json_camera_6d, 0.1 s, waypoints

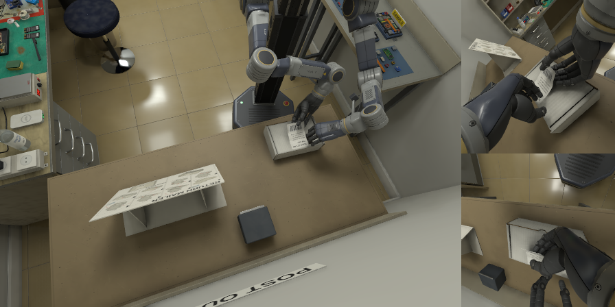R 285 -129 982, -40 91 -6, -14 0 99, 19, tips 15 30 124, 21 64 125, 4 64 126, -13 63 121, -27 66 109. L 358 -73 966, -8 32 94, 100 1 8, 22, tips 15 -28 125, 21 -65 125, 4 -66 125, -13 -66 122, -28 -68 109. Base. Camera 983, 3 -35 -94
{"right": {"position": [0.285, -0.129, 0.982], "rotation": [-0.903, -0.409, -0.129, -0.143, 0.004, 0.990], "gripper": 0.019, "thumb": [0.015, 0.030, 0.124], "index": [0.021, 0.064, 0.125], "middle": [0.004, 0.064, 0.126], "ring": [-0.013, 0.063, 0.121], "little": [-0.027, 0.066, 0.109]}, "left": {"position": [0.358, -0.073, 0.966], "rotation": [-0.019, -0.947, 0.320, 0.997, 0.006, 0.078], "gripper": 0.022, "thumb": [0.015, -0.028, 0.125], "index": [0.021, -0.065, 0.125], "middle": [0.004, -0.066, 0.125], "ring": [-0.013, -0.066, 0.122], "little": [-0.028, -0.068, 0.109]}, "base": [0.000, 0.000, 0.000]}

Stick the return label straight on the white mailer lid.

{"right": {"position": [0.285, -0.130, 0.983], "rotation": [-0.902, -0.411, -0.132, -0.146, 0.004, 0.989], "gripper": 0.019, "thumb": [0.016, 0.030, 0.124], "index": [0.021, 0.064, 0.125], "middle": [0.004, 0.064, 0.125], "ring": [-0.013, 0.063, 0.121], "little": [-0.027, 0.066, 0.109]}, "left": {"position": [0.336, -0.068, 0.965], "rotation": [-0.020, -0.947, 0.321, 0.997, 0.005, 0.077], "gripper": 0.022, "thumb": [0.015, -0.028, 0.125], "index": [0.021, -0.065, 0.125], "middle": [0.004, -0.066, 0.126], "ring": [-0.013, -0.066, 0.122], "little": [-0.028, -0.068, 0.109]}, "base": [0.000, 0.000, 0.000]}
